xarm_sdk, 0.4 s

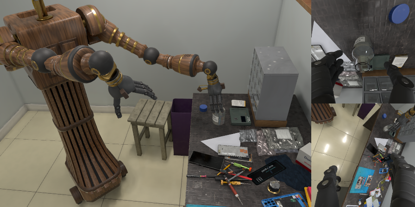R 719 77 456, -5 42 -91, 27 88 39, 126, tips 0 -75 145, 23 74 147, 0 74 147, -23 74 147. L 644 638 131, 21 15 -97, -57 82 0, 102, tips 0 62 146, 23 -57 147, 0 -57 147, -23 -57 147. Camera 1425 -278 1014, -69 43 -59, 59 81 -9
right.set_servo_cartesian([719.4, 77.5, 455.5, 156.7, -8.9, 166.5])
right.set_gripper_position(850)
right.move_thumb(0.0, -75.4, 145.1)
right.move_index(23.0, 73.7, 146.7)
right.move_middle(0.0, 73.7, 146.7)
right.move_ring(-23.0, 73.7, 146.7)
left.set_servo_cartesian([643.6, 637.8, 131.4, -179.9, 14.9, -145.2])
left.set_gripper_position(687)
left.move_thumb(0.0, 62.4, 145.6)
left.move_index(23.0, -57.3, 146.9)
left.move_middle(0.0, -57.3, 146.9)
left.move_ring(-23.0, -57.3, 146.9)

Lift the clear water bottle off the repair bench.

right.set_servo_cartesian([734.9, 100.4, 383.7, 146.0, -18.2, 158.1])
right.move_thumb(0.0, -75.3, 145.1)
right.move_index(23.0, 73.6, 146.8)
right.move_middle(0.0, 73.6, 146.8)
right.move_ring(-23.0, 73.6, 146.8)
left.set_servo_cartesian([644.8, 638.1, 130.5, -180.0, 15.0, -145.3])
left.set_gripper_position(610)
left.move_thumb(0.0, 56.2, 144.6)
left.move_index(23.0, -51.1, 146.8)
left.move_middle(0.0, -51.1, 146.8)
left.move_ring(-23.0, -51.0, 146.8)
